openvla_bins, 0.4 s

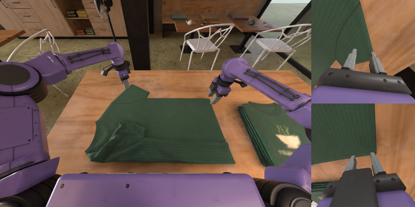R 329 -29 606, 0 58 81, 0 -81 58, 45. L -191 -123 660, 0 58 81, -50 -70 50, 40. Base. Head 0 54. Camera 542, 0 -58 -81

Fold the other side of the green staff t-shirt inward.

130 126 135 128 128 128 114 133 122 140 128 115 110 108 128 128 128 128 128
